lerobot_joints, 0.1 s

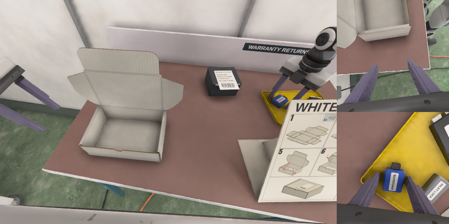R joints 91 43 -112 49 105 -74 58, 582 -437 19, 0 0 -100, -81 -59 0, 63. L joints 100 84 -100 103 110 -84 -76, 388 384 119, -1 -34 -94, -100 5 0, 70. Torso joints 384. Head 3 53. Camera 144 4 494, 60 3 -80, 5 -100 0
{"right_j1.pos": 90.7, "right_j2.pos": 42.6, "right_j3.pos": -111.9, "right_j4.pos": 48.9, "right_j5.pos": 104.6, "right_j6.pos": -74.4, "right_j7.pos": 58.4, "right_grip.pos": 49, "left_j1.pos": 99.5, "left_j2.pos": 84.3, "left_j3.pos": -99.7, "left_j4.pos": 102.7, "left_j5.pos": 110.2, "left_j6.pos": -84.2, "left_j7.pos": -75.6, "left_grip.pos": 55, "t1.pos": 384.2, "pan.pos": 2.9, "tilt.pos": 53.3}

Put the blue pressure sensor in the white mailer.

{"right_j1.pos": 90.5, "right_j2.pos": 42.6, "right_j3.pos": -111.6, "right_j4.pos": 48.4, "right_j5.pos": 105.1, "right_j6.pos": -74.5, "right_j7.pos": 57.8, "right_grip.pos": 18, "left_j1.pos": 99.5, "left_j2.pos": 84.2, "left_j3.pos": -99.7, "left_j4.pos": 102.7, "left_j5.pos": 110.2, "left_j6.pos": -84.2, "left_j7.pos": -75.6, "left_grip.pos": 55, "t1.pos": 384.2, "pan.pos": 2.8, "tilt.pos": 53.3}
